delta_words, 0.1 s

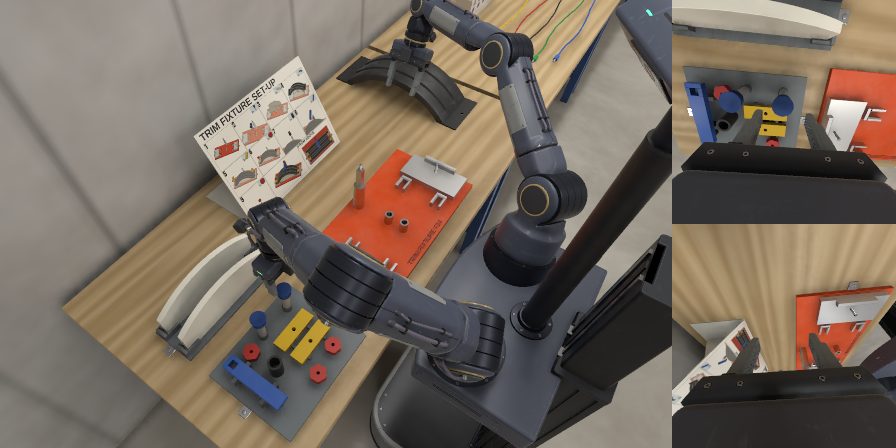R 185 848 1131, -24 91 -35, 81 -1 -59, 70. L -126 903 516, 0 100 0, 58 0 81, 60. Base. Camera 1046, -1 80 60, 100 1 0

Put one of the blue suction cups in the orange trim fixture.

R right 2 down 29 away 8 tipaway 0 L right 0 tipaway 0 B500500500
